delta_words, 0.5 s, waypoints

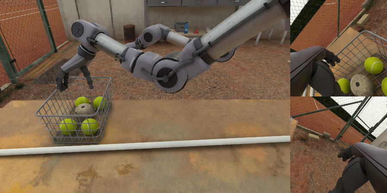R -111 341 870, -24 96 13, -80 -27 54, 96, tips 15 -12 123, 26 105 124, 5 106 125, -16 106 122, -40 102 103. L -277 331 595, 0 99 -14, 100 0 1, 91, tips 15 7 124, 25 -99 126, 5 -100 125, -16 -100 122, -39 -98 105. Base. Camera 1009, -1 54 84, 100 1 0

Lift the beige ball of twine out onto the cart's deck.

R right 0 L right 1 down 129 away 2 cw 2 open 1t500500500i500500500m500500500r500500500l500500500 B500500500
